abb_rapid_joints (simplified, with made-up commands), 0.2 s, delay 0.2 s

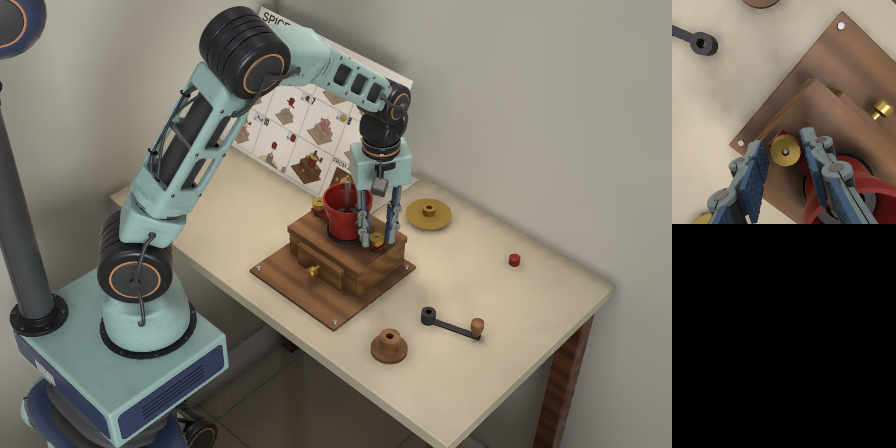R joints 38 25 33 111 -18 49 -52, 463 -91 120, -1 -1 -100, -83 56 0, 33. Torso joints 319. Base. Camera -498 -915 1240, 54 52 -66, 70 -72 0
MoveAbsJ [38.5,25.1,32.7,111.4,-18.2,48.9,-52.1], v10, fine, tool0;
g_MoveTo 33.3;
Set_torso [318.8];
Set_base [0.0,0.0,0.0];

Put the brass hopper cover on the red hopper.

MoveAbsJ [39.2,23.9,33.0,111.5,-17.3,49.8,-52.9], v30, fine, tool0;
g_MoveTo 32.4;
